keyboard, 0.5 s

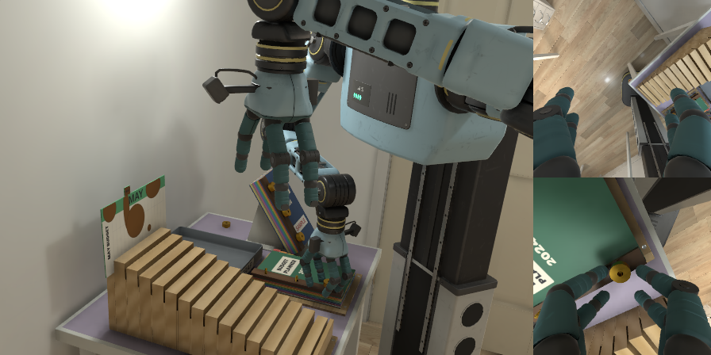R 161 602 1020, -1 100 0, 62 0 -78, 33, tips 18 -24 131, 19 24 131, -19 24 131, -19 -25 131. L 21 220 619, 0 100 0, -40 0 92, 112, tips 19 66 131, 19 -66 131, -19 -66 131, -19 66 131. Base. Camera 663, 2 33 94, 100 -6 0

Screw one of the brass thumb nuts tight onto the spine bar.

R> d17 s4 q60 x1
